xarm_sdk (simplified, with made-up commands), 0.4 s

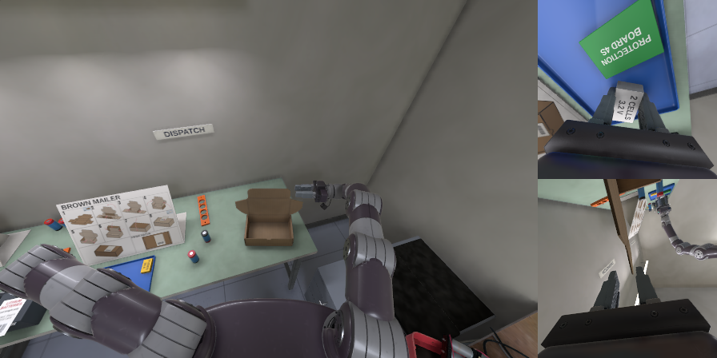R 577 -127 241, 1 100 0, -100 1 6, 31. L 236 705 21, 6 19 -98, -95 32 0, 40. Base. Camera 25 3 844, 72 0 -69, 1 -100 0
right.set_servo_cartesian([576.6, -127.0, 241.5, 92.4, 86.8, -178.2])
right.set_gripper_position(282)
left.set_servo_cartesian([235.6, 705.2, 21.1, -180.0, 11.4, -108.4])
left.set_gripper_position(359)
base.move(0.0, 0.0, 0.0)

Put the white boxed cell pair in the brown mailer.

right.set_servo_cartesian([576.5, -127.2, 241.5, 91.9, 86.8, -178.6])
left.set_servo_cartesian([235.8, 706.0, 89.3, -180.0, 11.5, -108.4])
left.set_gripper_position(336)
base.move(-0.1, 0.1, 0.0)
